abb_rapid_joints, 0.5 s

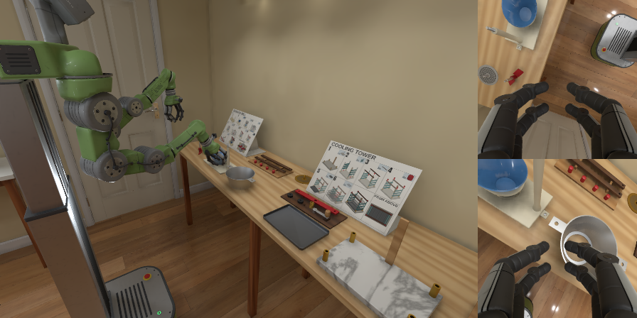R joints -28 -3 65 44 142 89 -124, 621 38 139, 53 7 -84, 52 -81 26, 21, tips 18 -19 146, 18 18 147, -18 19 147, -18 -18 147. L joints 28 12 93 16 110 164 99, 513 411 311, 7 -3 -100, -94 -34 -5, 25, tips 18 21 147, 18 -21 147, -18 -21 147, -18 21 147. Torso joints 738. Base. Camera 69 -981 668, 50 76 -41, 84 -55 1
T_ROB_R: MoveAbsJ [-28.3,-3.4,64.6,43.9,142.3,88.7,-124.3], vmax, fine, tool0;
T_ROB_R: g_MoveTo 21.2;
T_ROB_R: Set_thumb [18.5,-18.9,146.3];
T_ROB_R: Set_index [18.4,18.4,146.5];
T_ROB_R: Set_middle [-18.4,18.5,146.6];
T_ROB_R: Set_ring [-18.4,-18.3,146.6];
T_ROB_L: MoveAbsJ [28.2,12.0,93.0,15.8,109.5,164.2,99.0], vmax, fine, tool0;
T_ROB_L: g_MoveTo 25.3;
T_ROB_L: Set_thumb [18.4,20.7,146.6];
T_ROB_L: Set_index [18.4,-20.6,146.8];
T_ROB_L: Set_middle [-18.4,-20.6,146.9];
T_ROB_L: Set_ring [-18.4,20.6,146.9];
Set_torso [738.4];
Set_base [0.0,0.0,0.0];

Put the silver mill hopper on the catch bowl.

T_ROB_R: MoveAbsJ [-25.8,-3.3,61.9,45.1,146.9,79.5,-129.7], vmax, fine, tool0;
T_ROB_R: g_MoveTo 22.2;
T_ROB_R: Set_thumb [18.5,-18.9,146.0];
T_ROB_R: Set_index [18.4,18.9,146.7];
T_ROB_R: Set_middle [-18.4,19.1,146.8];
T_ROB_R: Set_ring [-18.4,-18.9,146.8];
T_ROB_L: g_MoveTo 25.4;
T_ROB_L: Set_thumb [18.4,20.8,146.6];
T_ROB_L: Set_index [18.4,-20.7,146.8];
T_ROB_L: Set_middle [-18.4,-20.7,146.8];
T_ROB_L: Set_ring [-18.4,20.7,146.8];
Set_base [0.1,0.1,0.0];
